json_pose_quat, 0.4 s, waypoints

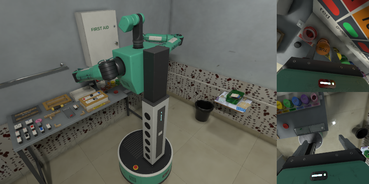R 404 -364 1075, 0 0 -100, -1 -100 0, 110. L 601 -18 819, 0 0 -100, 53 -85 0, 47. Base. Camera -738 708 1605, 64 -56 -53, -67 -74 -3
{"right": {"position": [0.404, -0.364, 1.075], "rotation": [0.001, 1.000, -0.004, 0.002], "gripper": 0.110}, "left": {"position": [0.601, -0.018, 0.819], "rotation": [0.001, 0.962, 0.274, -0.001], "gripper": 0.047}, "base": [0.000, 0.000, 0.000]}

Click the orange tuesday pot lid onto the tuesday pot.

{"right": {"position": [0.404, -0.363, 1.075]}, "left": {"position": [0.600, -0.017, 0.801], "gripper": 0.038}}
